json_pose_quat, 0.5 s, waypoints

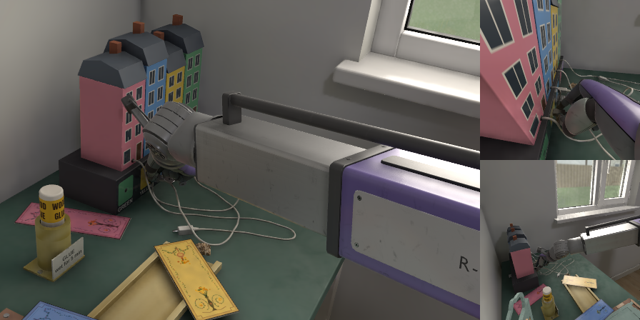R 798 -331 43, 57 0 -82, -9 -99 -7, 0, tips 10 46 118, 15 65 123, 7 33 70, -8 29 64, -17 31 57. Base. Camera 268 383 551, 40 -79 -46, -86 -50 11
{"arm": {"position": [0.798, -0.331, 0.043], "rotation": [0.018, -0.952, 0.055, -0.300], "gripper": 0.000, "thumb": [0.010, 0.046, 0.118], "index": [0.015, 0.065, 0.123], "middle": [0.007, 0.033, 0.070], "ring": [-0.008, 0.029, 0.064], "little": [-0.017, 0.031, 0.057]}, "base": [0.000, 0.000, 0.000]}

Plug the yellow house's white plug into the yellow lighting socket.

{"arm": {"position": [0.796, -0.332, 0.043], "rotation": [0.021, -0.952, 0.051, -0.301], "thumb": [0.019, 0.068, 0.106], "index": [0.022, 0.029, 0.108], "ring": [-0.008, 0.028, 0.064], "little": [-0.016, 0.031, 0.058]}}
